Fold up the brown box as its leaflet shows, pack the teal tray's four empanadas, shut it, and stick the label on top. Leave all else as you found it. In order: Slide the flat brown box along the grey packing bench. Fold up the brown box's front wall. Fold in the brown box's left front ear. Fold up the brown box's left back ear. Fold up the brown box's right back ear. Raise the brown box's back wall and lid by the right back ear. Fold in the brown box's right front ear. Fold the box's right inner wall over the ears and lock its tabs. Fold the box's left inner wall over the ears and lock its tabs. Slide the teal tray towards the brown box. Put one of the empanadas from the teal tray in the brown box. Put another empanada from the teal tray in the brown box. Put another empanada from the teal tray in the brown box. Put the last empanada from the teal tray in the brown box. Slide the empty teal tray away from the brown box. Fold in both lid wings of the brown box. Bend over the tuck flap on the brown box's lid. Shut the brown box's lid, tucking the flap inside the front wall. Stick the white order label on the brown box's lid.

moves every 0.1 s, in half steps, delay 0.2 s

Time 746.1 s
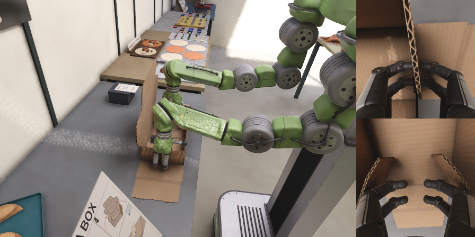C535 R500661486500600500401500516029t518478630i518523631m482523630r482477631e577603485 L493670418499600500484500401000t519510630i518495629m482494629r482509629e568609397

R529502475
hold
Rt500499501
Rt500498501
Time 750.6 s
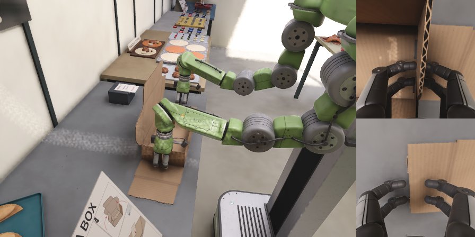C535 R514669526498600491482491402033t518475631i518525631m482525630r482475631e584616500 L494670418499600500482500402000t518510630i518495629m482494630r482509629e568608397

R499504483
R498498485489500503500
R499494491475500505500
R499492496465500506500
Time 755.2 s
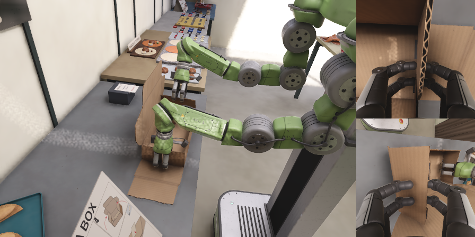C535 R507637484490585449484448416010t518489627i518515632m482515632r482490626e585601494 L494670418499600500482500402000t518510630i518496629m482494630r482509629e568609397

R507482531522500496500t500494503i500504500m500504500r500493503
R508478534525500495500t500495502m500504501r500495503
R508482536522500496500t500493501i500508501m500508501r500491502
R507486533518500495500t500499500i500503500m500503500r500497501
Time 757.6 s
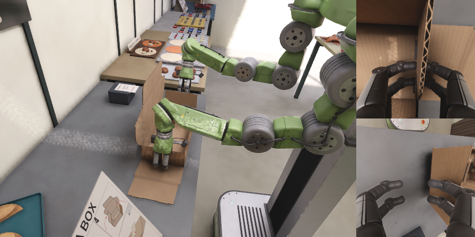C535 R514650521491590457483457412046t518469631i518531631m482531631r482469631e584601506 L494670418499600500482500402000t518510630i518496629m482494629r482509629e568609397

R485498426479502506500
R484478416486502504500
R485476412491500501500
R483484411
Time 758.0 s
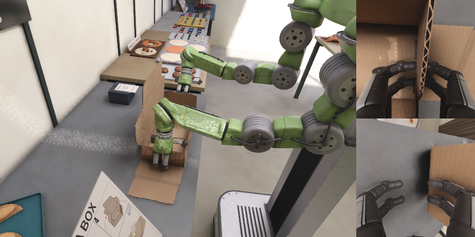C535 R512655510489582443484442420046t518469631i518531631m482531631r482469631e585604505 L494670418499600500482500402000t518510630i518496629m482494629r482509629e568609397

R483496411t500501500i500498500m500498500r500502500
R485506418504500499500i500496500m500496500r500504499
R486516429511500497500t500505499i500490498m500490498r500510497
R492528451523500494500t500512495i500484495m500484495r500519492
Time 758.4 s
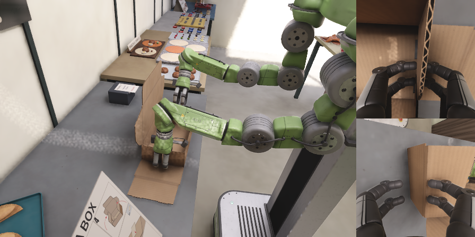C535 R508651493488579440485439422045t518469631i518530630m482530630r482469631e586604498 L494670419499600500482500402000t518510630i518496629m482494629r482509629e568609397

R499538475531500493500t500510496i500486497r500516494
R507540492537502497500t500505498i500492499m500492499r500507498
R512542495535502502500t500499501i500500502m500500502r500500503
R516540495534500506500t500498502m500501503
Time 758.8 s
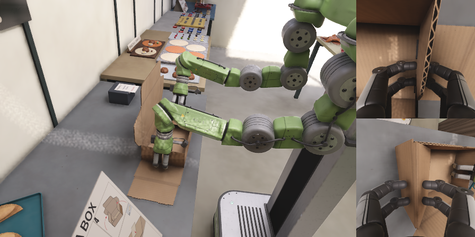C535 R506654483490587452483450415022t518479627i518518625m482518626r482482625e587606493 L494670418499600500483500401000t518510630i518496629m482494629r482509629e568608397

R516536496533500508500t500499501i500499501m500500501r500501502
R516530501531502509500t500501500i500497500m500497500r500504500
R515528505529502509500t500502499i500495499m500496499r500505499
R517526507525502508500t500502499i500494498m500495498r500506498
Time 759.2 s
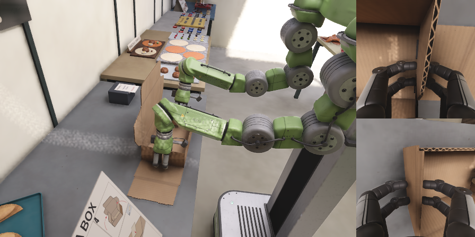C535 R508661483486595473484471406025t518478629i518519627m482518628r482481628e593610488 L494670418499600500483500401000t518510630i518496629m482494629r482509629e568608397

R514524509523502507500t500502499i500493498m500494498r500506498
R514524509522502505500i500492497m500494497
R514522510520502504500t500502499i500491497m500493497r500506498
R512518510512502502500i500491497m500493497r500506498
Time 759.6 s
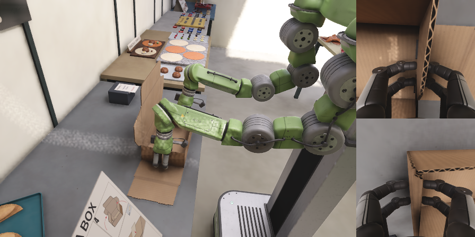C535 R510664483479597490483486402023t518481628i518520628m482518627r482483627e599614485 L494670418499600500483500402000t518510629i518496629m482494629r482509629e568608397

Rt500502499i500491497m500493497
R506510508i500491497m500493498r500506498
Rt500502499i500491496m500492497r500506497
Ri500490496m500492497r500507497
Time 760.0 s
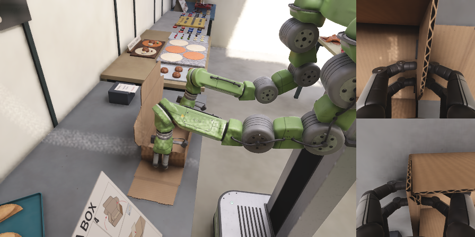C535 R511666484477597499481494402019t518482627i518517627m482516626r482486626e602615484 L494670418499600500483500402000t518510629i518496629m482494629r482509629e568608397

Rt500502499m500491496r500508496
Ri500489495m500491496
Rt500502500m500490496r500509496
Rt500502500i500489495m500490495
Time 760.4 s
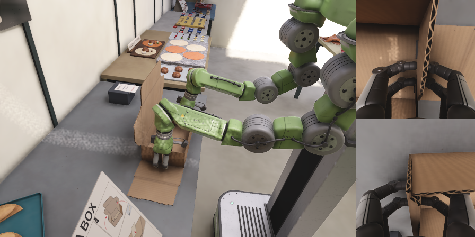C535 R511666484476597499481494402016t518484626i518516627m482515626r482486626e602615484 L494670418499600500483500402000t518510629i518496629m482494629r482509629e568608397

Ri500489494m500489494r500510495
Rt500502499i500488494r500511495
Ri500487493m500488493
Rt500503498r500512494
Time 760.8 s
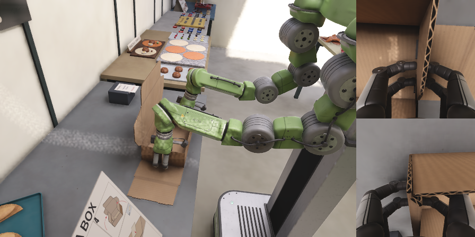C535 R511666484476597499481494402013t518486626i518515627m482514626r482486626e602615484 L494670418499600500483500402000t518510629i518496629m482494629r482509629e568608397

hold
Rt500502499
hold
hold
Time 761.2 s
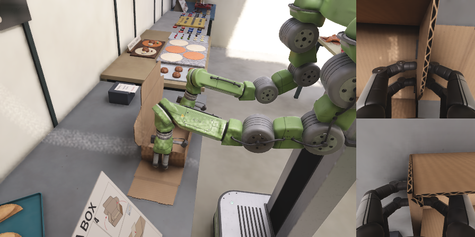C535 R511667484477597499481494402012t518486625i518514626m482514626r482486625e602615484 L494670418499600500483500402000t518510629i518496629m482494629r482509629e568608397

R506508508504500499500t500503498i500486491m500486492r500513493 L506512502t500488493i500518488m500520486r500479486
Rt500504498i500485491r500514493 L506508502i500516489m500518488r500481488
R504508507505500497500 Lt500496498i500506497m500507497r500493497
R505508506505500497500i500487492 Lt500501500i500499500m500499500r500500501
R505508506 L506508502t500502500r500501500
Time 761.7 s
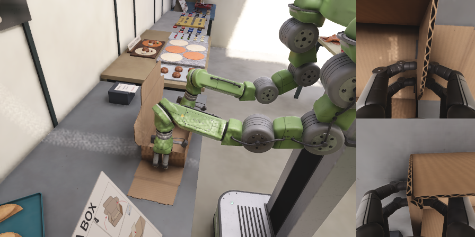C535 R511667484476597500481496402010t518487625i518513626m482513626r482487625e603615484 L494670418499600500482500402000t518510630i518496629m482494629r482509629e568608397

L506502502t500503500i500498500m500498500r500502500
L504474499t500503500i500497500m500498500r500503500
R505508506 L501438498500502500500t500506500i500492500m500492500r500506500
Ri500488493 L499410498t500507501i500488501m500489501r500509501
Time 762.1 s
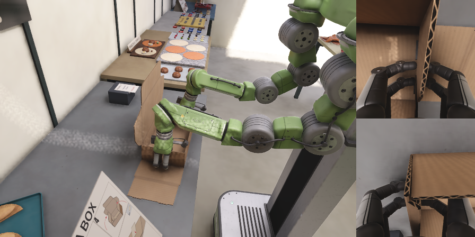C535 R511667485477597502480498402008t518487624i518512626m482512625r482488625e602615484 L494670418500600500483500402002t518513630i518495629m482493629r482510629e568608397

L498400501502504501500t500500501i500494501m500495501r500502501
L497406518508504500500t500500501i500494501m500496501r500502501
L495422538515502500500t500496500i500500501m500501501r500498501
L492448560523502501500t500498500r500499500
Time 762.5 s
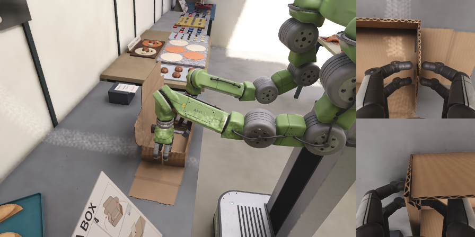C535 R511667485477597502481498402008t518488624i518512626m482512625r482488624e602615484 L494655418499600500481500402017t518519631i518485630m482484630r482517630e568602397

L492466575530502503500t500496500i500502501m500503500r500497500
Re500500500 L493478584532502504500t500497499i500503499m500503498r500497498e491506508
Rr500512495 L494482588534502504500t500493497i500510495m500510495r500490495
L498488594533502502500t500500499i500501500m500501500r500499500
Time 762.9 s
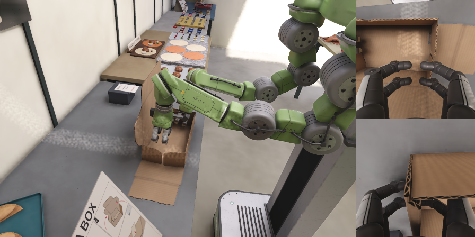C535 R511667485477597502481498402008t518488624i518511626m482511625r482488624e602615484 L492643427499599512480512403014t518515631i518485631m482485631r482516631e566596398

L503492599532502499500t500496498i500507497m500507497r500493497
L508500603530502499500t500501502i500499503m500499503r500501503
L510504604530504499500t500499500i500503499m500503499r500497499
L511508606528504498500t500494497i500510495m500510495r500490495
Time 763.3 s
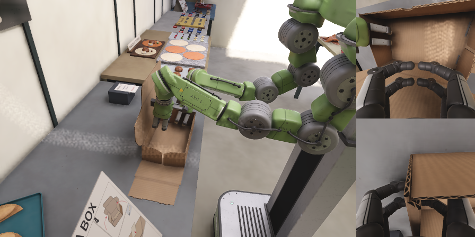C535 R511667485477597503481498402008t518488624i518511626m482511625r482488624e602615484 L491640446497594534478533408005t518511629i518490629m482491629r482510628e564598401

L511508606528502498500t500496501i500503501m500503501r500497501
Rt500502500 L515514603525502499500i500502503m500502503r500498503
L514520596521502498500t500497502i500501503m500502502r500498502
L513526579515502500500t500499499i500502499m500502499r500498499
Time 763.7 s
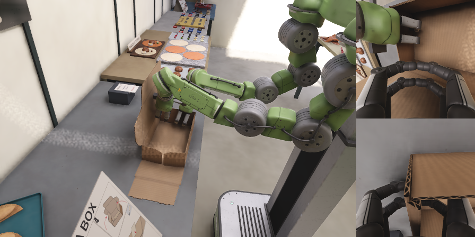C535 R511667485477597503481498402007t518488624i518511626m482511625r482488624e602615484 L493641471501584554477553418000t518508629i518495628m482494628r482506628e563600406

L510530557t500497498i500504497m500504497r500496497
Rt500502499 L508522530r500496498
Li500504498m500504498
hold
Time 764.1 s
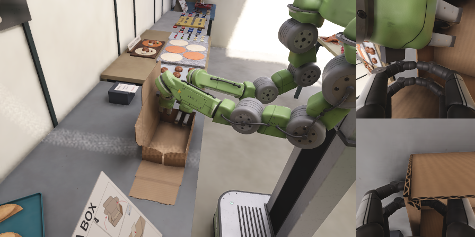C535 R511667485477597502481498402007t518488625i518511626m482511625r482488624e602615484 L496645487502578562476561424000t519507631i518494631m482494631r482507631e562602411

Ri500489493
L500502500
L500510500i500503499
L500520500t500498499r500497498
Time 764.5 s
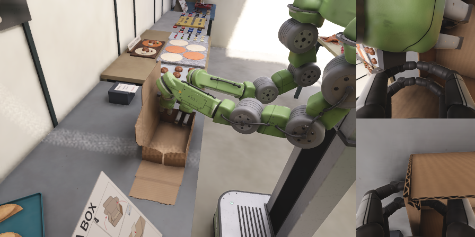C535 R511667485477597502481498402007t518488625i518511626m482511625r482488624e603615484 L496646489502578562476561424000t519507631i518495630m482494631r482506631e562602412

L502526499m500503498
L502532499
L504530499t500498500i500508496m500507496r500493496
Lt500493496i500518489m500517488r500484488
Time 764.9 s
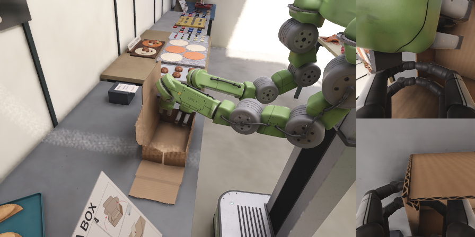C535 R511667485477597503481498402006t518488624i518510625m482510625r482488624e602615484 L496648489501578563476561425000t519505628i518493630m482494631r482506631e562603412

Lt500488492i500527481m500524480r500476480
Li500528481m500525480r500476480
L504526499m500524481r500476481
L504532499t500488493i500529481
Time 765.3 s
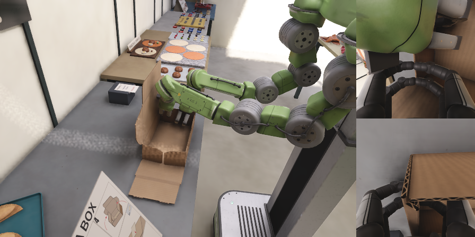C535 R511667485477597503481498402006t518488624i518510625m482510625r482488624e602615484 L496649489502577563476562425000t519503626i518491629m482495629r482505629e561603412

L504540499
L504546499
L505554497
Ri500491494m500490493
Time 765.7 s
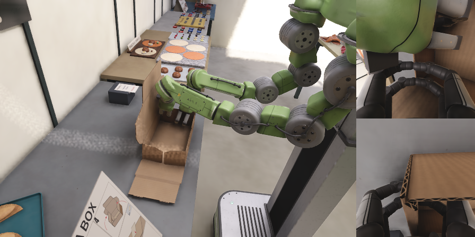C535 R511667485477597503481498402006t518488624i518510625m482510625r482488625e602615484 L496649489502577564476562425000t519502626i518490629m482495629r482505629e561603412

hold
L505552497
Ri500492494
Rm500491494 L505554497
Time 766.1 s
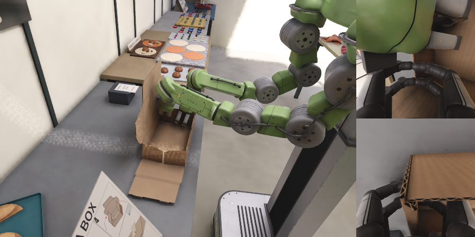C535 R511667485477597503480498402006t518488625i518509625m482510625r482488625e602615484 L496650489501577564476563426000t519501625i518488629m482495629r482505629e561603412

L505560497
L505566497
L505568497
Ri500492495
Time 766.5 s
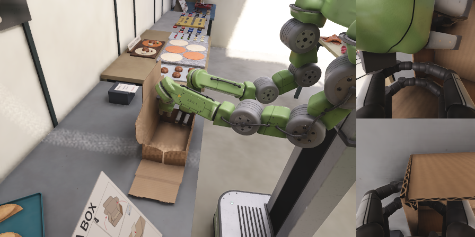C535 R511667485477597503480498402006t518488625i518509625m482510625r482488625e602615484 L495650489501577564476563426000t519500625i518488628m482495629r482505629e561603412

Ri500493495r500511495 Lt500492495i500531484m500523483r500478483
R495504503t500501500 L494504505500500500500t500494497i500528488m500520486r500481487
R495504503500500500500 Lt500496499i500524491m500517490r500484490
Rr500511495 Lt500497499i500519493m500513492r500487493
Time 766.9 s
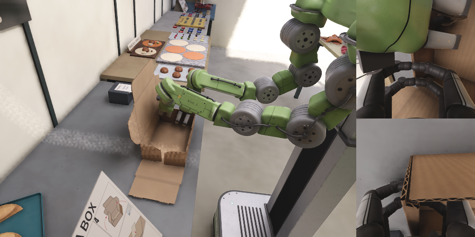C535 R512667485477597503481498402006t518488625i518510626m482510626r482488625e602615484 L495650489501576564476563426000t519500625i518488628m482495629r482505629e561604412

Lt500498499i500513495m500509495r500491495
Lt500500501i500509498m500505498r500495498
Rt500500501i500496498m500494496r500508497 L504520499498500501500t500500501
Rt500498501i500499499m500497497r500505498 L507534498496500501500i500508498
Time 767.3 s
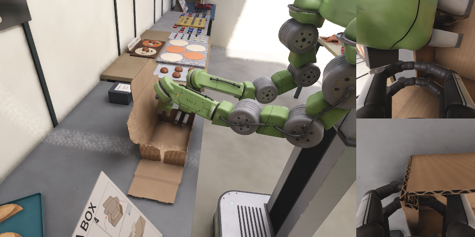C535 R511667485476597502480498402006t518487625i518509625m482510625r482488625e602615484 L494649489501576565476563426000t519503628i518493629m482495630r482505630e561603412

Rt500497502i500501500m500498499 L509546499
Rt500497501i500502500m500500499r500503499 L509558497494500500500
Rt500507499i500490497m500490497r500512497 L511560497
L511558497
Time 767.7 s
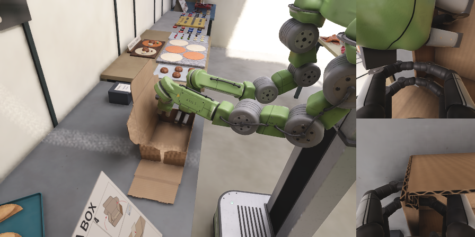C535 R511667485476597503480498402009t518485626i518510625m482510625r482488626e602615484 L494650489501576565476563426000t519502626i518490628m482494631r482506630e561603412

Rm500490497 L513556500494502498500
Rt500504499i500494497m500493497r500510496 L513556500
Rt500502500i500497499m500496499r500507498
Rt500500501i500499500m500498500r500505499
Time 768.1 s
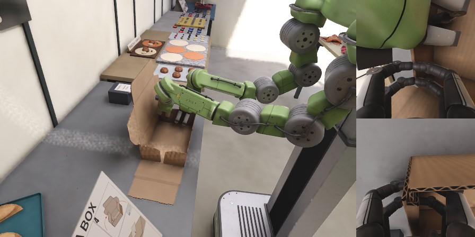C535 R511667485476597503480498402005t518487628i518509627m482509627r482488628e602615484 L494650489500577564476562426000t519501626i518489627m482494631r482505630e560603412

Rt500499501i500501501m500500501r500503500
Rt500498501i500502501m500501500r500502500
Ri500502501m500502500r500501500
Rt500499501i500502501m500502500r500500501 L513554500
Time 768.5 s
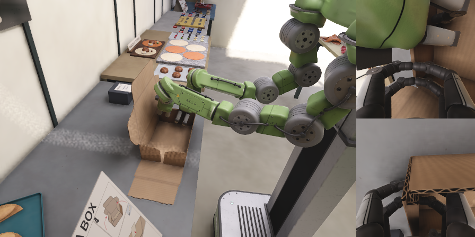C535 R511667485476597503480498402007t518486629i518510628m482510628r482488628e602615484 L494650489501577564476562425000t519501626i518489627m482494630r482505630e560603412

Rt500499501i500502501m500502501
Rt500499501i500503501m500502501r500499501
Rt500501501i500503502m500503502r500499502 L511558499
Rt500501501r500498502 L508566500
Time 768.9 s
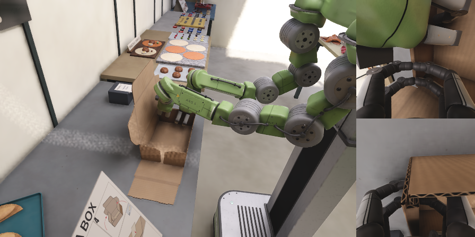C535 R511667485476597503480498402011t518485630i518512629m482512629r482487629e602615484 L494650489501577564476562425000t519501626i518489627m482494630r482505630e560603412

L508568500
hold
hold
L509534497
